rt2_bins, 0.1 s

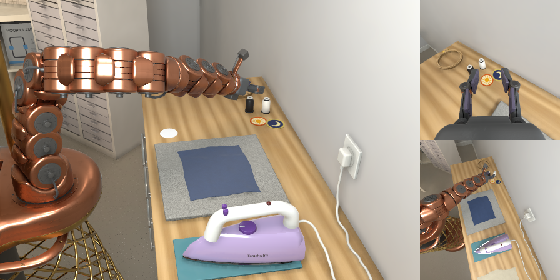R 696 218 169, 69 58 -43, 64 -77 -1, 46. Camera 335 -1083 838, 14 83 -55, 99 -16 1

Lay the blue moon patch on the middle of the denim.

0 140 132 115 124 133 114 133
